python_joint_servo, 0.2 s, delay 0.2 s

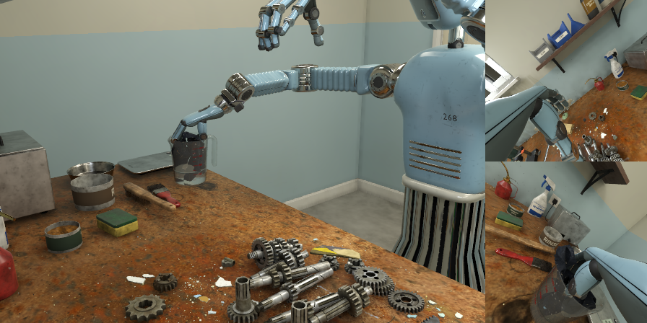R joints 8 88 -1 97 53 -55 51, 537 -546 956, 0 2 -100, 87 -50 -1, 12, tips 15 76 124, 24 107 127, 7 103 127, -11 104 123, -27 108 107. L joints 120 40 -56 77 68 -98 59, 598 -15 1296, 0 0 -100, -100 0 0, 108, tips 16 -23 126, 25 -155 127, 6 -155 127, -11 -156 122, -28 -156 103. Torso joints 353. Camera 1185 631 1332, -56 -78 -30, -81 59 -3
right.servo_j([0.145, 1.533, -0.025, 1.696, 0.930, -0.958, 0.892])
right.gripper.move(0.012)
right.move_thumb(0.015, 0.076, 0.124)
right.move_index(0.024, 0.107, 0.127)
right.move_middle(0.007, 0.103, 0.127)
right.move_ring(-0.011, 0.104, 0.123)
right.move_little(-0.027, 0.108, 0.107)
left.servo_j([2.087, 0.703, -0.980, 1.351, 1.184, -1.712, 1.025])
left.gripper.move(0.108)
left.move_thumb(0.016, -0.023, 0.126)
left.move_index(0.025, -0.155, 0.127)
left.move_middle(0.006, -0.155, 0.127)
left.move_ring(-0.011, -0.156, 0.122)
left.move_little(-0.028, -0.156, 0.103)
torso.move(0.353)

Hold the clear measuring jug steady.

right.servo_j([0.132, 1.572, 0.016, 1.707, 0.972, -0.979, 0.884])
right.gripper.move(0.028)
right.move_thumb(0.017, 0.065, 0.129)
right.move_index(0.025, 0.108, 0.127)
right.move_middle(0.006, 0.110, 0.127)
right.move_ring(-0.011, 0.109, 0.123)
right.move_little(-0.028, 0.112, 0.106)
left.servo_j([2.087, 0.704, -0.980, 1.352, 1.184, -1.713, 1.025])
